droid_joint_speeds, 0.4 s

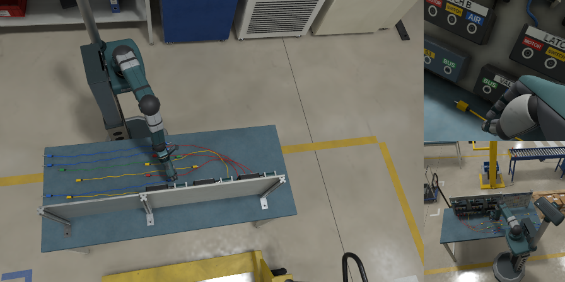R joints 81 75 99 -48 26, 183 -570 960, 31 -27 -91, -19 -96 22, 0, tips 15 37 125, 16 55 126, 6 43 75. Torso joints 936. Base. Camera 38 -1050 2802, 21 32 -92, 95 -30 11

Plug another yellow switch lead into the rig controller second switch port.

[-0.09, 0.09, -0.22, 0.07, -0.94, 1.00, 0.000, 0.000, 0.000, 0.000, 0.000, 0.000, 0.000, 0.000, 0.000, 0.000, 0.000, 0.000, 0.000]
